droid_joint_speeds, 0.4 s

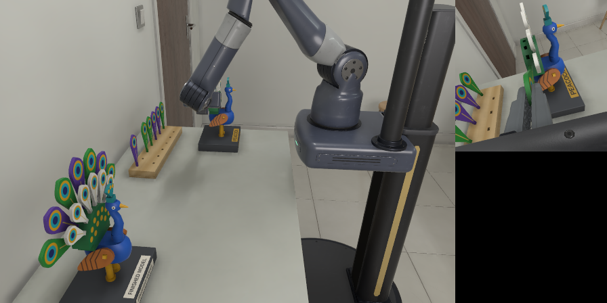R joints -19 53 95 -62 79 149, 465 -66 982, 0 -91 -41, -100 0 0, 5. Torso joints 576. Base. Camera 297 1065 1392, 8 -88 -46, -100 -9 0

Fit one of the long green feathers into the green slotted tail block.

[0.08, 0.03, 0.03, -0.07, -0.06, 0.03, 0.94, 0.000, 0.000, 0.000, 0.000]
